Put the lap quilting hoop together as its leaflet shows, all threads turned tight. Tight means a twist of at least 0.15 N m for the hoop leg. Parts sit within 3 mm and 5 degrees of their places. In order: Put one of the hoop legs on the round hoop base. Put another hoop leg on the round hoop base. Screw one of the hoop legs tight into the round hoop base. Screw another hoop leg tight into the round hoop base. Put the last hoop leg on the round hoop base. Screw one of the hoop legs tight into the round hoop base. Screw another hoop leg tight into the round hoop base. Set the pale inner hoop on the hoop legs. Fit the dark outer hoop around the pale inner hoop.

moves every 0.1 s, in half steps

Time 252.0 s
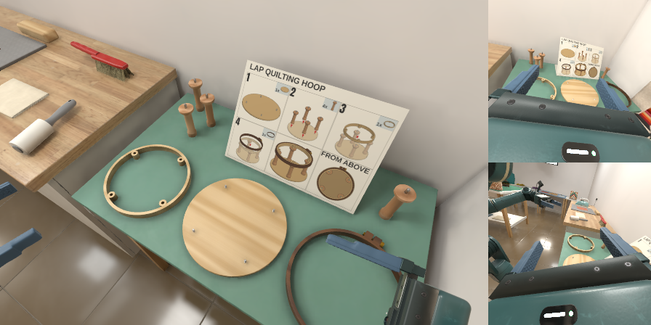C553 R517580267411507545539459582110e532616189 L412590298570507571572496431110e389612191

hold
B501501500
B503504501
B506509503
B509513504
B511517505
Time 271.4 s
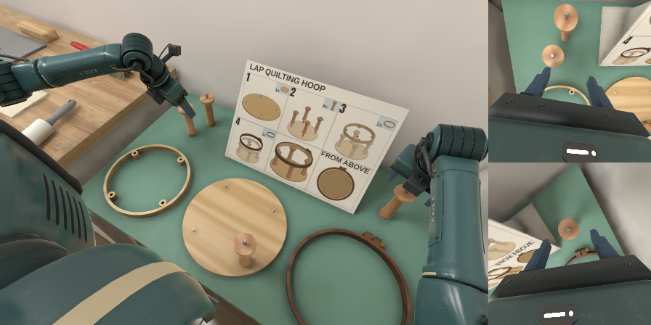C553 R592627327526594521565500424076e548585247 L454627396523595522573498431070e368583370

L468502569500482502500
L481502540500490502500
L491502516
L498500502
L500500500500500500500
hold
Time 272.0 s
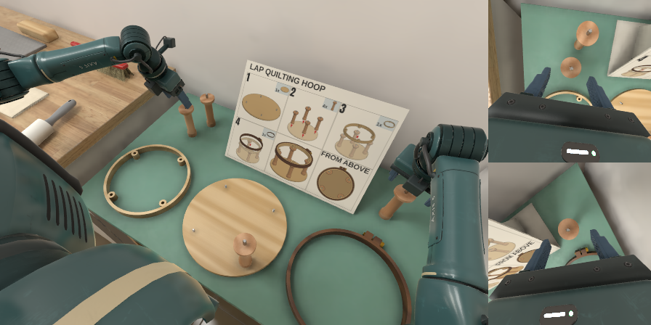C553 R592627327526594521565500424076e548585247 L451627403521595524577499436070e367582371

R503510504500500500494 L504512501
R510528510 L511530506
R513542516 L514546510
R515546515 L513550514
R512542510502500498500 L510544512
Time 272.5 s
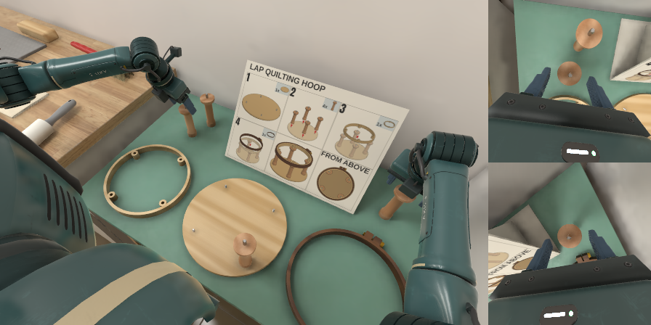C553 R595635329525594521565500424070e547587251 L454636405521595523577499436070e370585370

R507532507 L508532509500500500500
R505522503 L503520506
R503508504 L503508504
hold
L500500500
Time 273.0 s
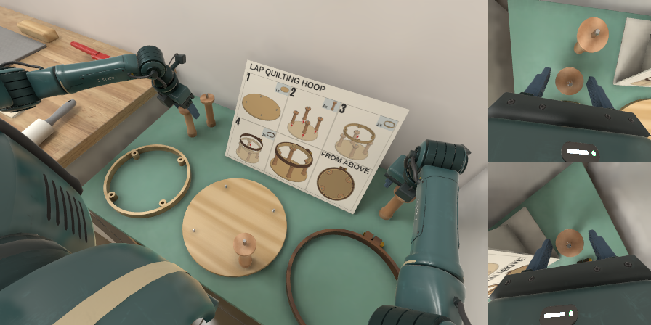C553 R596640330526594522565500424070e546589253 L455641407521595523577498436070e372586369

hold
R500500500500500500460 L500500500500500500460
R500500500500500500460 L500500500500500500460
R500500500500500500460 L500500500500500500460
R500500500500500500460 L500500500500500500460
R500500500500500500460 L500500500500500500460
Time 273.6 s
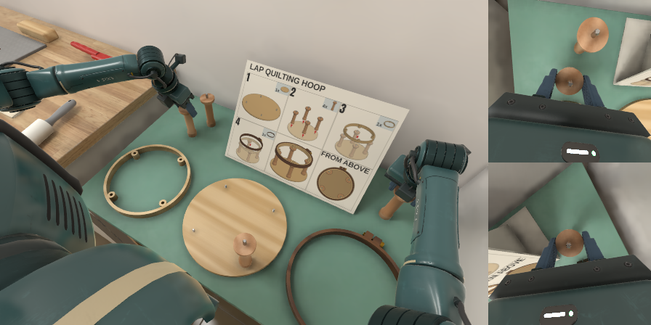C553 R596640330526594522565500424046e546589253 L455641407521595523577499436047e372586369

R500500500500500500490 L500500500500500500490
R500500500500500500490 L500500500500500500490
R500500500500500500490 L500500500500500500490
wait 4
R500474498 L500474498
R491450498 L500448492
R464434494500494500500e507492480 L504438467500504500500
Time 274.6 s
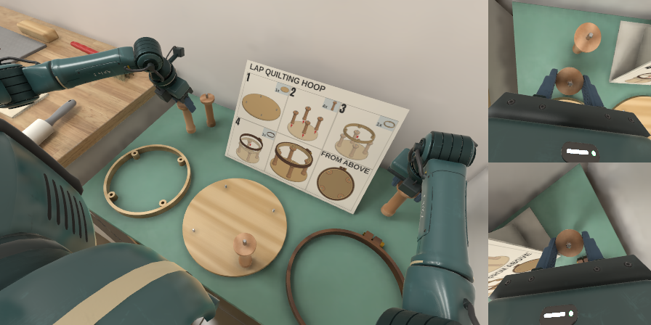C553 R594633330526594522565500424046e547587251 L455634405521595523577499436046e371585370

R435440490500488500500 L506450436500508500500
R412456488500486500500 L508470411500512500500
R400476486498484502500 L507492395498514500500
R392486486498482502500 L508502391498516500500
R389488484500480502500 L510504388498516500500
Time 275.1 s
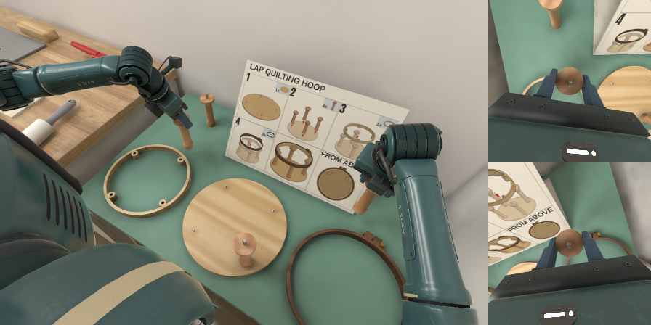C553 R569623327523594526576500435046e547587241 L457628379524595520568499427046e368585369

R392488486500480502500 L510504388498514500500
R392490488498480502500 L510502388500514498500
R390494490498478500500 L510502390500516498500
R387500495500474500500 L510504388498516500500
R386508499500468502500 L509504386498516500500
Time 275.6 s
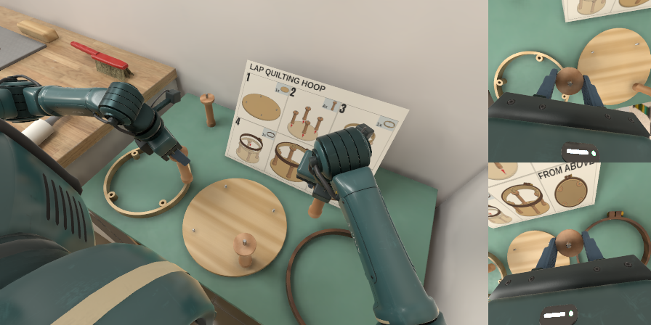C553 R539621324517594530588499453046e546589237 L459628348527595516557498418046e374592366

R391516504500464502500 L510502388498514500500e548524487
R401524512500462500500 L508502391500514500500e557520487
R414530516500462500500 L508502393500514500500e564504496
R435526514500468502500 L509504397498514500500e572482505
R457520510500478502500 L509504405498514500500e577468508
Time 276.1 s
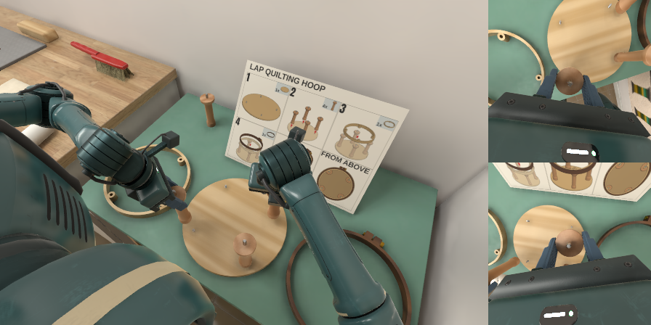C553 R516628327506594534599500483046e542596242 L461629319529595513546498411046e390594364

R479512506500488500500 L507504429498510500500e564470506
R493504503500496500500 L504504455498506500500e545478504
L502502477e523488502
L500500492500502500500
hold
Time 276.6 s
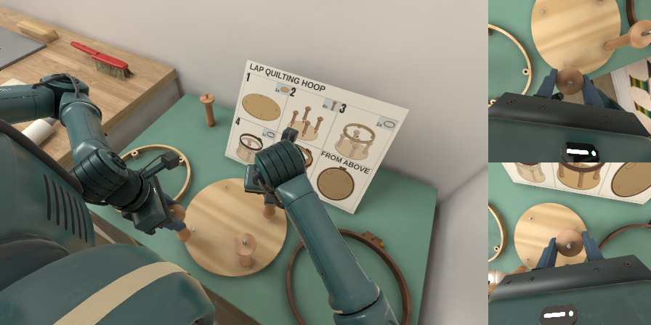C553 R514629328505594534599500487046e541597243 L461629310529595511542498409046e401589365

hold
R513506514 L511504516
R522514529 L520510531502500502500
R519516527 L520514529
R513516516 L514516518502500500500
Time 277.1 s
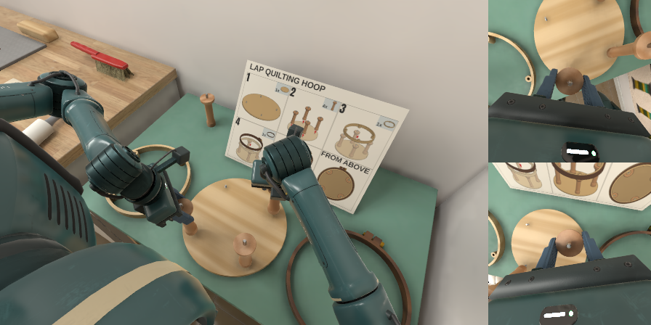C553 R518632332505594534599500486046e541597245 L465632315529595512542499409046e400588366

R505514507 L506514509
R502516502 L500514502
R500514500 L498514500
R500512500 L498516500
R500508500 L498518500
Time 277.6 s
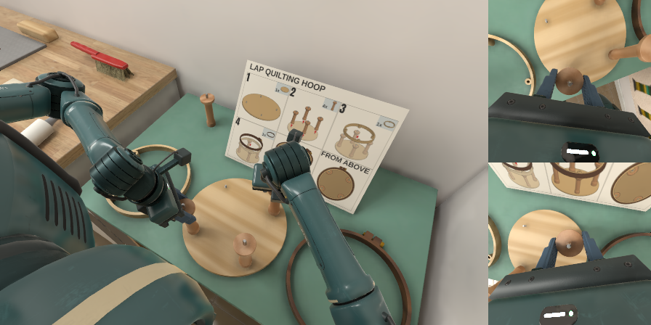C553 R518636333505594534599500486046e540598245 L465633316530595513542499409046e399589366

hold
hold
L498504500
L498492498
L493484495
L486480492
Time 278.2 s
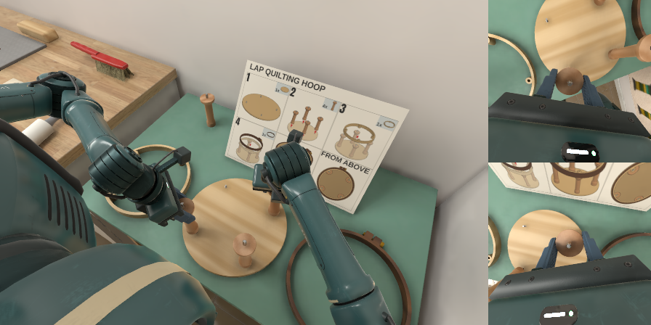C553 R518636333505594534599500486046e540598245 L465632316529595513542499409046e399588366

L480486490
L478494490
R500500500 L484498493
L495500497
hold
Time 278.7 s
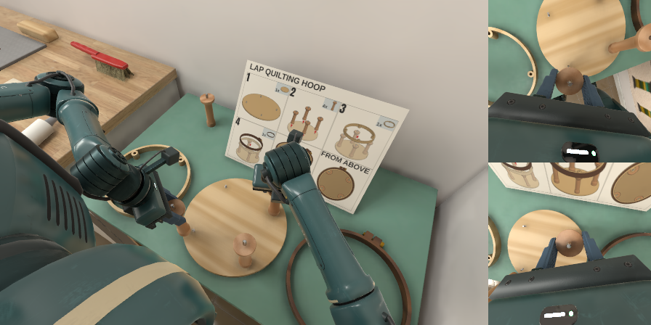C553 R518636333505594534599500486046e540598245 L461630314529595513542499409046e398588366

hold
L516504507
L527508513
L525512512
L511514506
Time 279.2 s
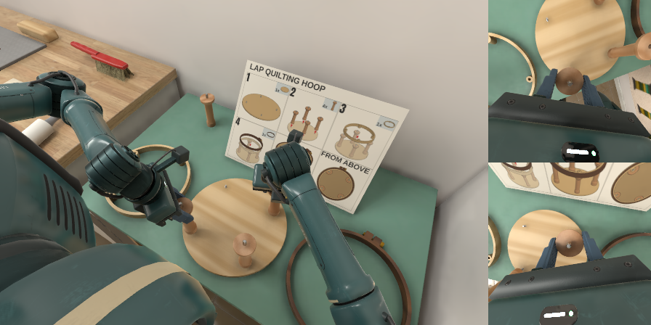C553 R518636333504594534599500486046e540598245 L465632316529595513542499409046e399588366

L504514501
L500512500
L500512500
L500512502
L500508500
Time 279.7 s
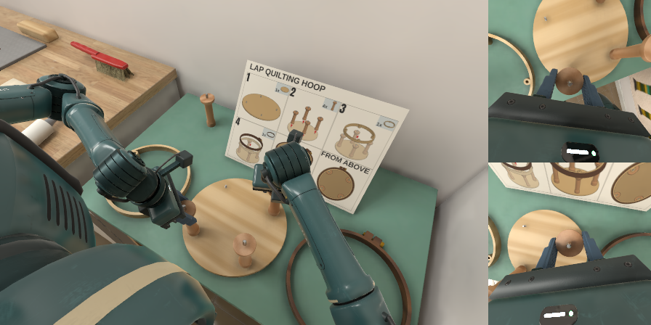C553 R519636333505594534599500486046e540598245 L465635316529595512542499409046e399590365

hold
R500500500
hold
R500500500500500500517 L500504500500500500517
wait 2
L500500500
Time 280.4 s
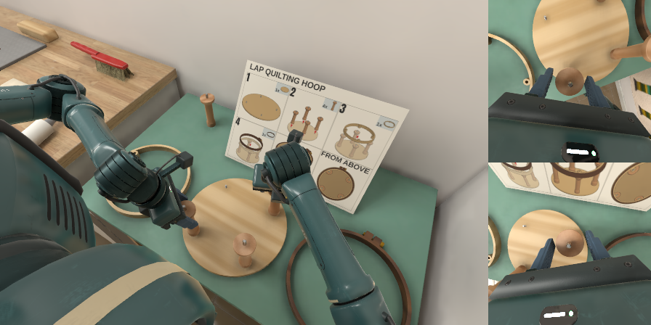C553 R518636333504594534599500486063e540598245 L465636316529595512542499409063e399590365

R500500500498494498500 L498498500498494502500
R498502498486458499500 L498500500494468511500e521506490
R498502498475422499500 L496500501485440519500e538500487
R499500496471406495500 L496500501479426520500e537494489
R499500496472400489500 L496500499477424521500e526494495
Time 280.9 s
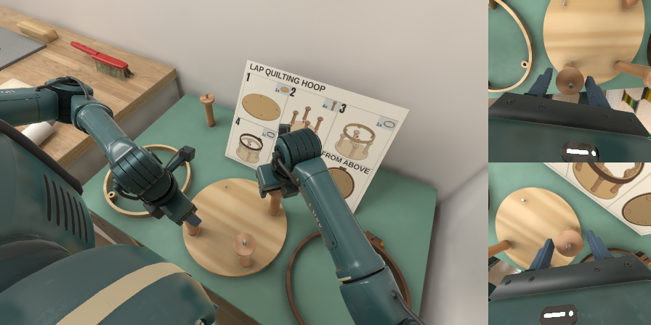C553 R518636332494598518594500534063e543594252 L465636316512599511573499431063e404590363

R499500496474400482500 L495498497477426517500e512498498
R499500496478400480500 L497498496476430513500e498496502
R500500498487400486500 L498500498485456507500
R502500500497398494500
R502500500500394500500e508486500
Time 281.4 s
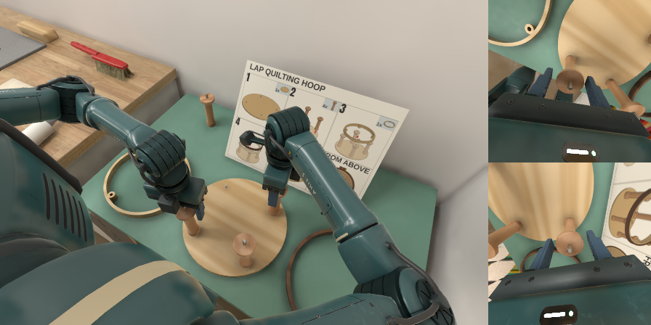C553 R518636332500600499525501597063e545587262 L464635315498600497596501472063e405589363

R500500500500394502500
R500500500500396500500
R500500500500396500500
R500500500500394500500
R500500500500402500500
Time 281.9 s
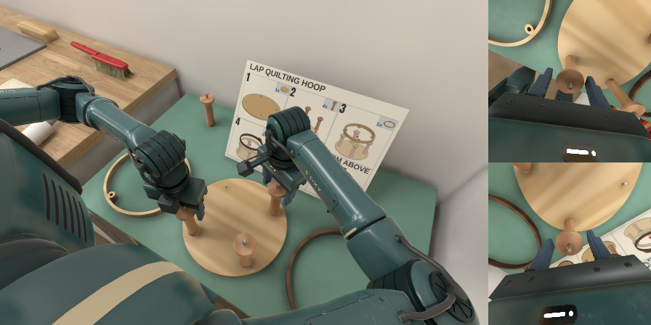C553 R518636332500600499433501574063e547582263 L464635315499600498596501472063e405589363

R500500500500438500500
hold
hold
R500500500500500500500
hold
R500500500500500500482 L500500500500500500482
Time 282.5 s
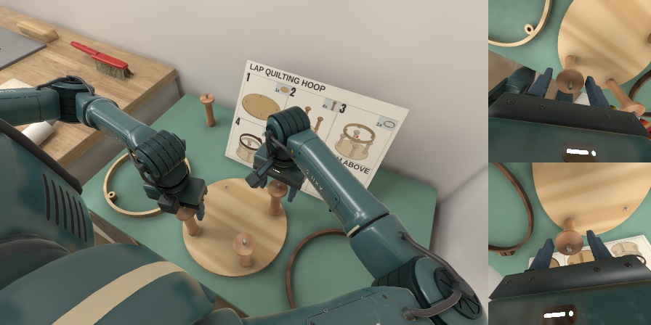C553 R518636332500600499415500553063e548581263 L464635315499600498596501472063e405589363

hold
hold
hold
R500500500500508500500 L500500500498508500500
R500500500500548500500 L500500500498546500500
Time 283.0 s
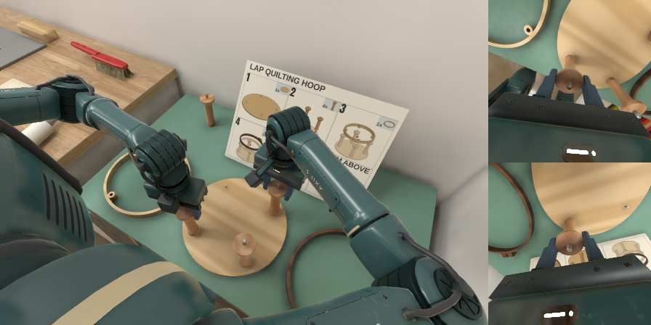C553 R518636332500600499419500558047e548581263 L464635315499600497594500465047e405589363

R500500500500590500500 L500500500500588500500
R500500500500608500500 L500500500500610500500
R500500500500612500500e489524496 L500500500500614500500
R500500500500614500500 L500498500500612500500
R502500502500614500500 L500498500500612500500
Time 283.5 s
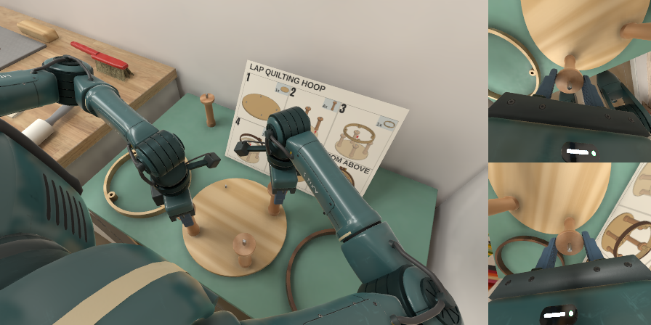C553 R518636332500600499508501600047e545586262 L464636315499600498519498402047e408580367

R502500502500612500500 L502498500500612500500
R502500500500612500500 L502498500500612500500
R500500500500612500500 L500498500500612500500
R500500500500614500500e483528497 L500498500500614500500
R500500500500614500500 L500498500500614500500
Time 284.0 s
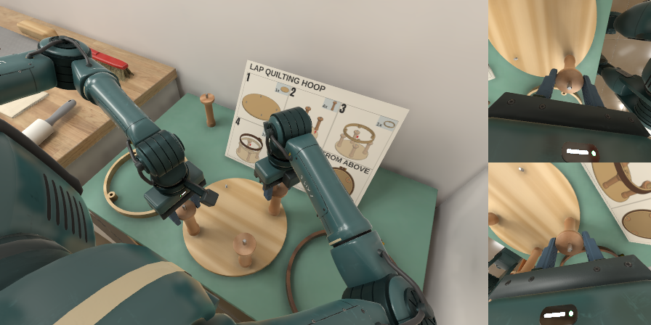C553 R519636332499600499591501540047e542592262 L464636315499600497423498436047e410572370

R500500500500612500500e490516500 L500498500500612500500
R500500500500612500500e494508501 L502498500500612500500
R500500500500614500500e500498502 L502498500500614500500
R500500500500614500500 L502496500500614500500
R500500500498614500500e500498502 L502496500500612500500
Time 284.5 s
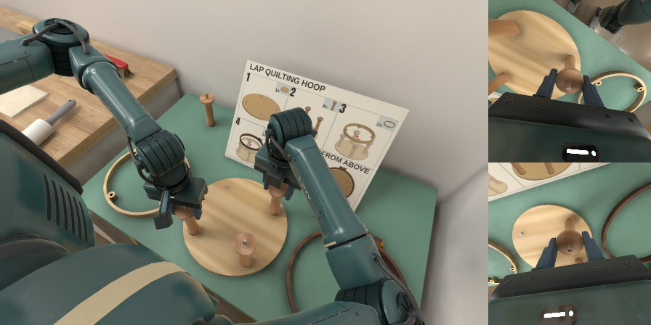C553 R519636332500600500579500439047e540595261 L464636315499600497407500537047e413564370

R498500500498614500500 L502498500500612500500
R498500500500612500500e500500500 L502498502502612500500
R498500500500612500500e502498500 L502496502502614500500
R498500500500612500500e502496502 L502496500500614500500
R498500500500614500500 L502498500500614500500e506484499
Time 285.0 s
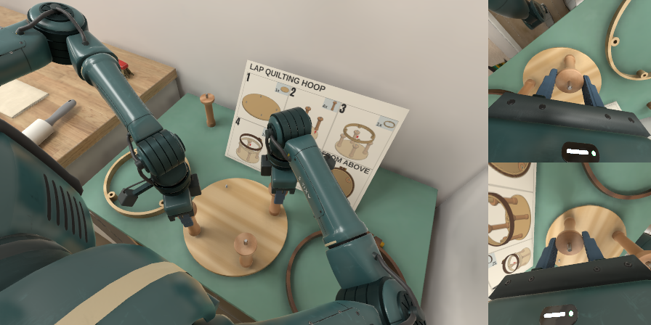C553 R519636332500600500485500401047e540594262 L464636315498600497487503599047e416557370

R498500500500614502500 L502498500500612500500
R498500500500612502500 L502496502502612500500
R498500498498604500500 L502496502502606498500
R498500498498566500500 L502496500500566498500
hold
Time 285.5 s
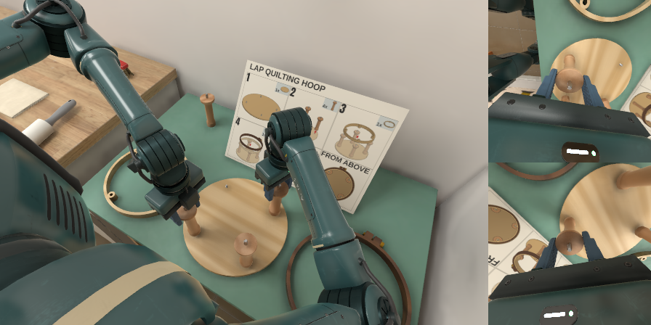C553 R519636332500600499417500444047e536600262 L464636315499600497564503577047e417553370

hold
L500498500500500500500
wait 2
R498500500500494500510 L502498500500494500510
R498500500500486500500 L502498500500484500500
R500500500500466500500 L498498498500468500500
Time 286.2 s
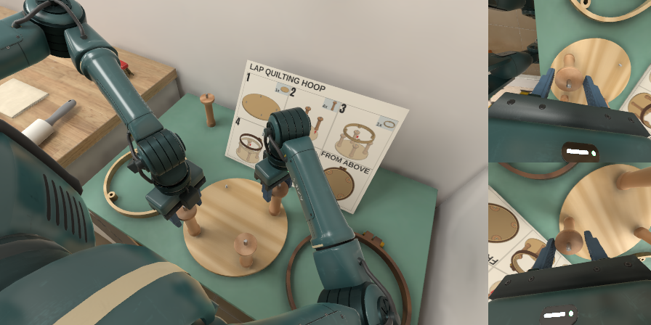C553 R518636332500600499420500440057e536600262 L464636315499600497560503580057e417553370

R502500502500446500500 L498500498500446500500
R502500502500418500500 L498500500500418500500
R502500500500396500500 L498502500500396500500
R500500500500386502500 L500502498500386500500
R500500500500384502500 L500500500500384500500
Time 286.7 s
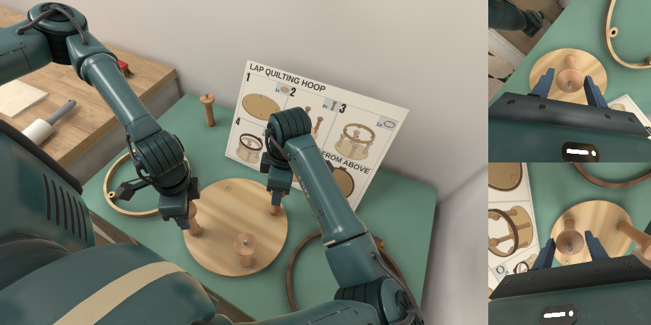C553 R519636332500600499488499401057e541594262 L464636315499600498484502599057e416558370

R500500500500386500500 L500500502498386500500
R500500500502384500500 L500500500498384500500
R500498500502384500500 L498502500500384500500
R500500500500384500500 L500500500500384500500
R500500500500384500500 L500500498500384500500
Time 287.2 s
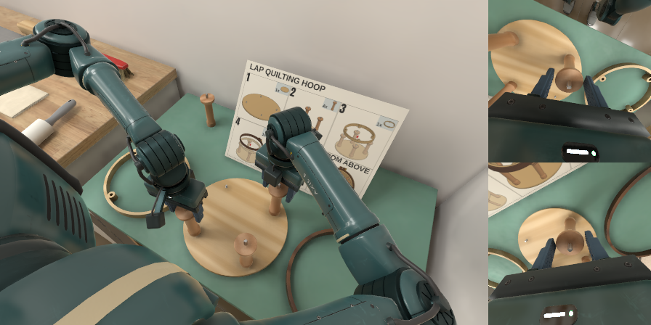C553 R519636332500600499583500444057e545587262 L464635315499600497405500531057e413565370

R500500500500384500500 L500500500500384500500e492520500
R500500500500384500500 L498502500500384500500
R500500500500384500500 L498502500500384500500
R500500500500384500500 L500500500500386500500
R500498500500384500500 L500500500500384500500
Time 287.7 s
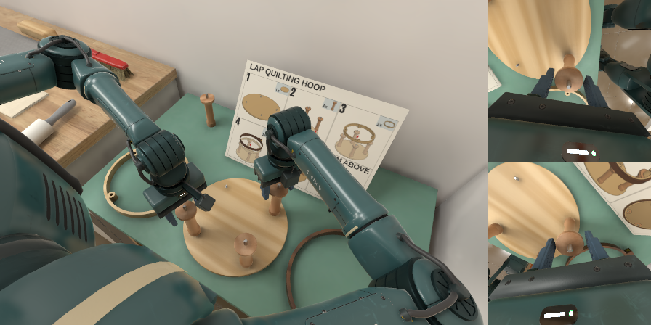C553 R519636332500600499587500549057e547581263 L464635315499600497429497429057e410572369

R500500500500386502500 L500500500502384500500
R500500500500384502500 L500500498502384500500
R500500500500384500500 L500500498500386500500
R500500500500384500500 L498502500500384500500
R500500500500384500500 L498502500500384500500
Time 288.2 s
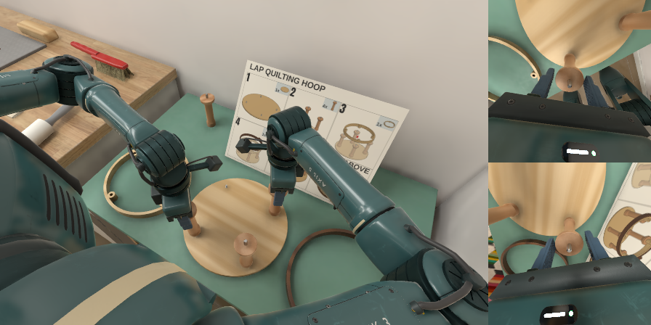C553 R519636332500600499496501600057e549577264 L464635315499600497531498405057e408581367

R500500500500384500500 L500500500502386500500
R500500500500384500500 L500500500502386500500
R500500500500392500500 L500502498500392500500e493528487
R500500500500432500500 L500502498500432500500
L500500500500476500500
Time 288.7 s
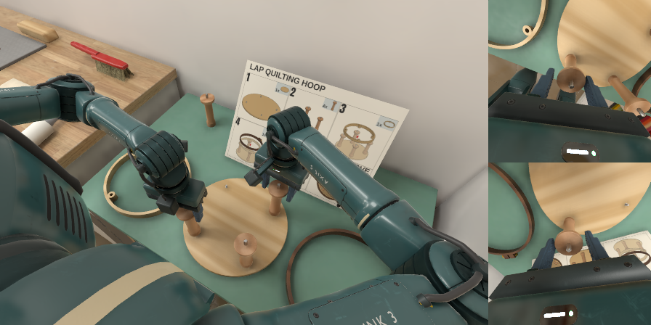C553 R519636332500600499417500555057e550573265 L464636315499600497595500469057e406589364

hold
hold
R500498500500500500488 L500500500500502500488
hold
hold
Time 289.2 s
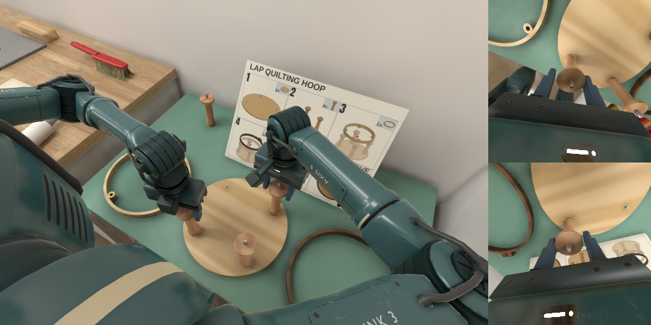C553 R519636332500600499416500554047e550573265 L464635315499600497595500470047e405589364

hold
R502500500500508500500 L498500500500508500500
R502500500500548500500 L500500500500546500500
R502500500500590500500 L500500502500590500500
R502500500500608500500 L502500502500610500500
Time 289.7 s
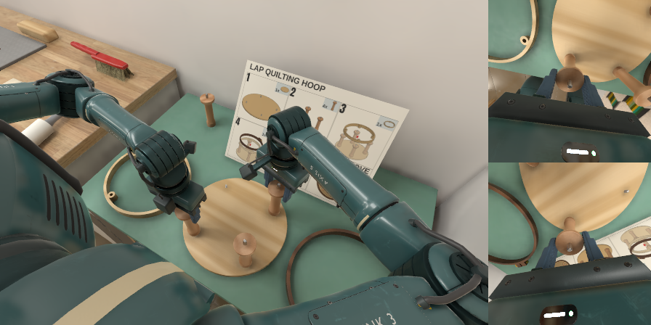C553 R519636332500600499439500580047e550575264 L464636315499600497580499440047e406586365

R502500500500614500500 L502500502500612500500
R500500502500614500500 L504500501500612500500
R500500502500612500500 L504500501500614500500
R500500500500612500500 L504498501500614500500
R500500500500612500500 L504498499500612500500
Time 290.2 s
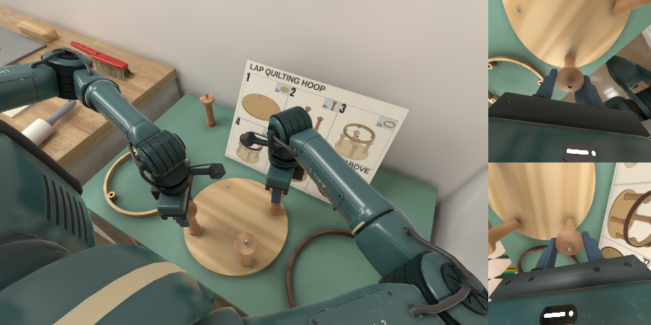C553 R519636332500600499541501591047e549579263 L464636315498600497485497401047e409576368

R498500500500612500500 L504498499500612498500
R498500500500614500500 L502498500500614498500
R498500500500614500500 L502498500500614500500
R498500500500612500500 L502498500500612500500
R498500500500612500500 L502498498500612500500
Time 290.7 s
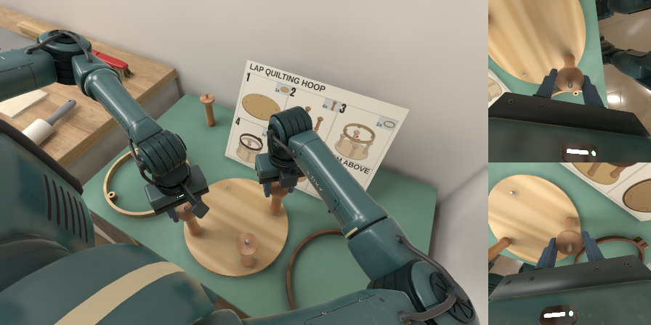C553 R519636332500600499600500509047e547583263 L464636315499600497406498465047e412568370

R498500500500614500500 L500498498500614500500
R500500500500612500500 L500498500500614500500
R500500500500612500500 L500498500500612500500
R500500500500614500500 L500498500500612500500
R500500500500614500500 L500498500500614500500
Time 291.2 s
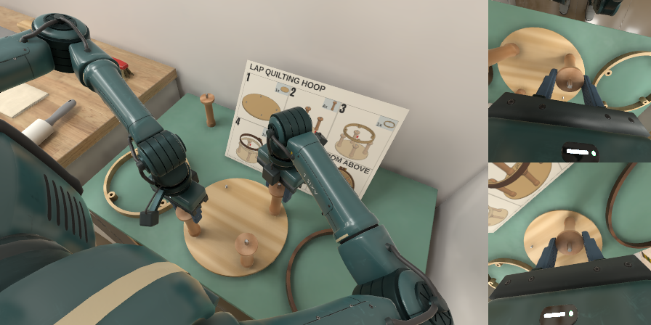C553 R519636332500600499556500417047e544589262 L465636315499600497424501565047e414561370

R500500500500612500500 L498498500500614500500
R500500500500612500500 L498496500500612500500
R500500500500612500500 L500496500502612500500
R502500500500614500500 L500498498502614500500
R502500500500614500500 L500498500502614502500
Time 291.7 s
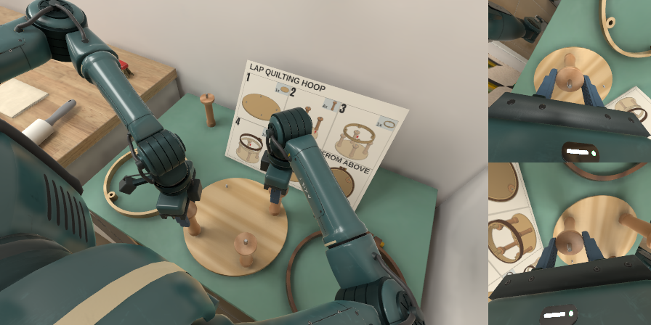C553 R519636332500600500454500411047e540595261 L464636315499600497521503598047e417555370

R500500500500604500500 L500498500500604502500
R500500500500564500500 L500498500500564500500
R500500500500522500500 L500498500500524500500
hold
hold
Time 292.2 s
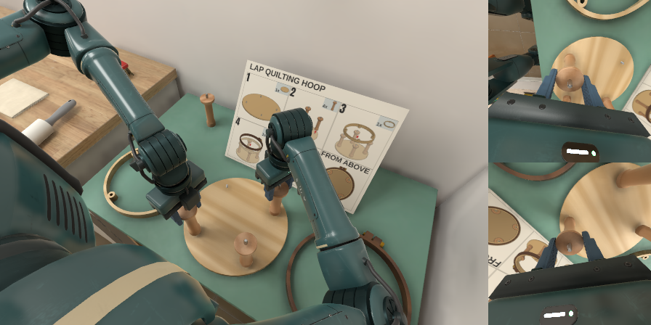C553 R519637332500600500417500445046e537599261 L464636315498600497566503575047e418553369

hold
hold
L500496500
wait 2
R500500500500496500510 L500496500500494498510
R500500500500486500500 L500496500500484500500
R498500500500468500500 L498498500500466500500
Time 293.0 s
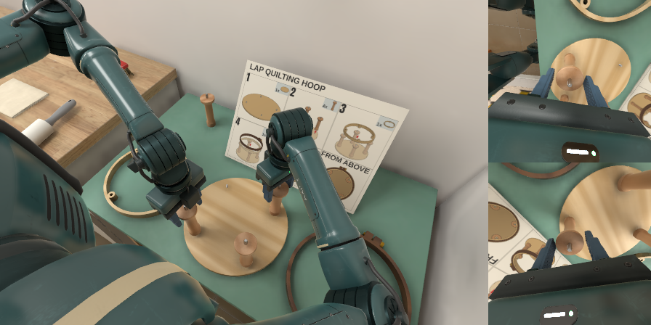C553 R519636332500600500421499438056e537598261 L464635315499600497559503581057e417553370

R500500502500446500500 L498502500500446500500
R500500502500418500500 L498502500500418500500
R500500500500396500500 L498500500500396500500
R500500500500386500500 L498500500500386500500
R500500500500384500500 L498500500498384500500
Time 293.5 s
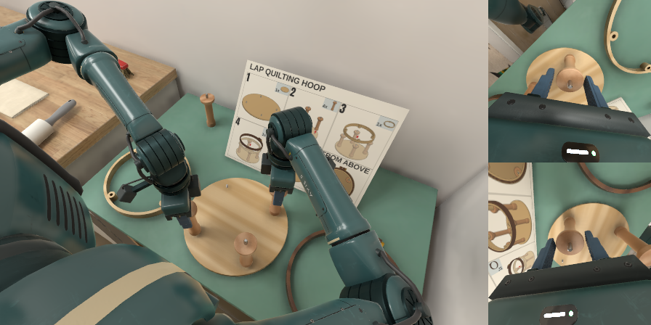C553 R519637332500600499498499400056e541593262 L464635315499600497475502597057e416557370

R500500500502384500500 L500500500498384500500
R500500500502384500500 L500502500500384500500
R500500500500384500500 L500502500500384500500
R500500500500384500500 L498500500500384500500
R500500500500384500500 L500500500500384500500
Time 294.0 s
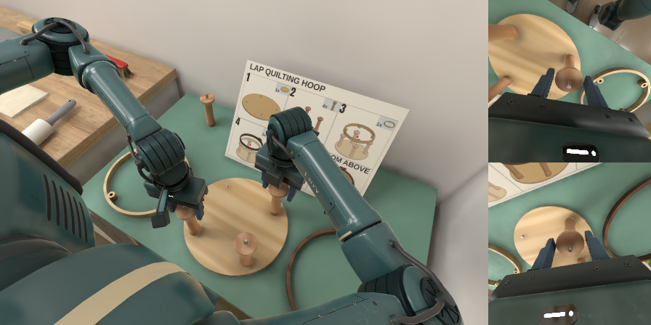C553 R519637332500600499588500453056e545586263 L464635315499600497402499521057e413564371

R500498500500384500500 L500502498500384500500
R500500500500384500500 L500500500500384500500
R500500500500384500500 L500500500500384500500
R500500500500384500500 L500500500500382500500
R500500500500386502500 L500500500500384500500
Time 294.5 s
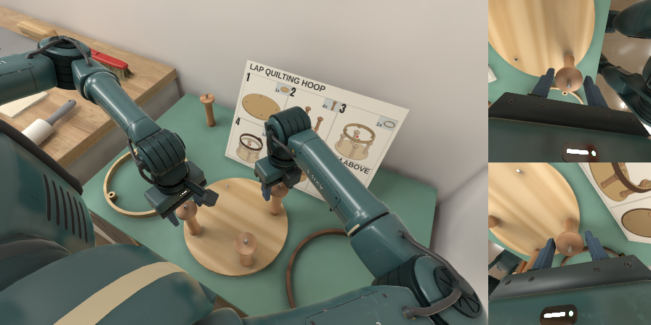C553 R519637332500600499582500557056e548581264 L464635315499600497437497423057e411572370

R500500500500384502500 L498502500500384500500
R500500500500382500500 L498502500502384500500
R500500500500384500500 L500500498502384500500
R500498500500384500500 L500500498500384500500
R500500500500384500500 L500500500500382500500
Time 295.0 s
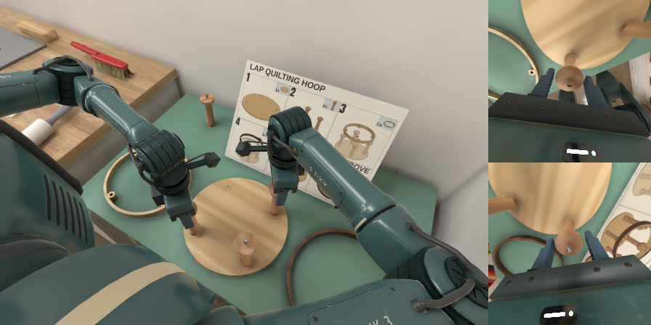C553 R519636332500600499486501599056e549576264 L464635315499600497541498409057e408581367

R500500500500384500500 L500502500502384500500
R500500500500384500500 L498502500502384500500e492530487
R500500500500392500500 L500500498500392500500
R500500498500432500500 L500500500500432500500
R500500500500476500500 L500500500500476500500
